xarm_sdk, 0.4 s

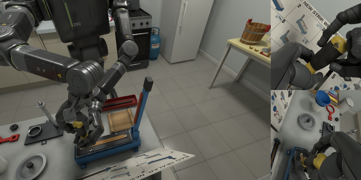R 553 -212 246, 10 12 -99, -52 -84 -16, 31, tips 14 23 124, 23 68 125, 6 69 125, -10 42 56, -22 42 51. L 564 -232 185, 40 -90 -17, -92 -40 0, 9, tips 15 -35 124, 24 -59 126, 6 -58 125, -10 -40 66, -21 -39 60. Base. Camera 877 -176 659, -63 38 -68, 52 85 -1
right.set_servo_cartesian([553.5, -211.7, 245.8, -171.1, -1.2, -32.0])
right.set_gripper_position(271)
right.move_thumb(14.0, 22.8, 123.8)
right.move_index(23.5, 67.7, 124.6)
right.move_middle(5.7, 69.0, 124.7)
right.move_ring(-9.9, 42.3, 55.9)
right.move_little(-21.9, 42.4, 50.9)
left.set_servo_cartesian([564.5, -232.3, 184.5, 179.4, -80.0, -65.6])
left.set_gripper_position(76)
left.move_thumb(15.0, -34.8, 124.2)
left.move_index(24.0, -58.5, 125.8)
left.move_middle(6.3, -58.4, 124.9)
left.move_ring(-9.6, -40.4, 66.3)
left.move_little(-21.4, -39.2, 59.6)
base.move(0.0, 0.0, 0.0)

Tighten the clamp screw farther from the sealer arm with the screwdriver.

right.set_servo_cartesian([553.4, -210.7, 250.9, -171.5, -1.1, -9.9])
right.set_gripper_position(508)
right.move_thumb(15.0, 11.0, 124.3)
right.move_index(23.5, 82.1, 125.1)
right.move_middle(5.8, 83.4, 125.8)
right.move_ring(-9.9, 40.4, 61.9)
right.move_little(-21.4, 40.2, 55.7)
left.set_servo_cartesian([564.5, -232.3, 184.8, 179.4, -80.0, -65.7])
left.set_gripper_position(70)
left.move_thumb(15.0, -35.0, 124.1)
left.move_index(23.8, -57.8, 125.3)
left.move_middle(6.3, -58.6, 124.9)
left.move_ring(-9.4, -40.6, 66.2)
left.move_little(-21.1, -39.2, 59.6)
